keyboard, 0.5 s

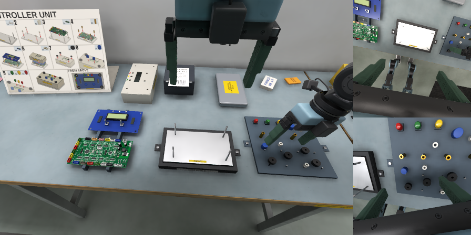R 309 412 264, -22 97 -4, 96 23 15, 110. L 55 172 231, 0 100 0, 100 0 -7, 110. Base. Head 4 50. Camera 1290, 0 77 64, 100 0 0

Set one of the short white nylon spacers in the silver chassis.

R> d7 r3 w15 i2 q1 l6
